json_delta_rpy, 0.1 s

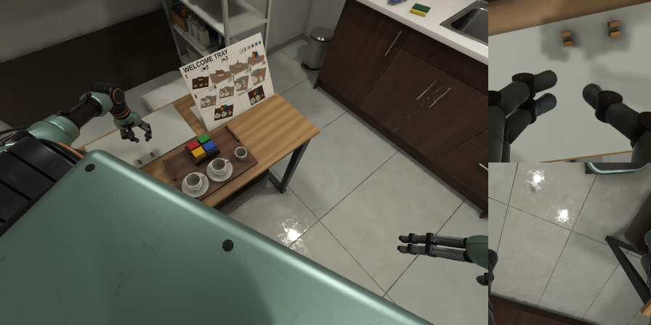R 314 -325 340, 0 0 -100, 0 100 0, 126, tips 0 -75 146, 12 74 147, -12 74 147. L 351 639 103, 0 -1 -100, -77 64 0, 22, tips 0 20 145, 12 -19 146, -12 -19 146. Base. Camera 110 31 802, 42 22 -88, 46 -89 0

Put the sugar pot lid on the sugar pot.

{"right": {"position": {"x": -0.1, "y": 0.3, "z": 0.2}}, "left": {"position": {"x": -2.6, "y": 6.4, "z": -0.2}, "rotation": {"roll": 0.3, "pitch": -0.1, "yaw": 1.5}}}
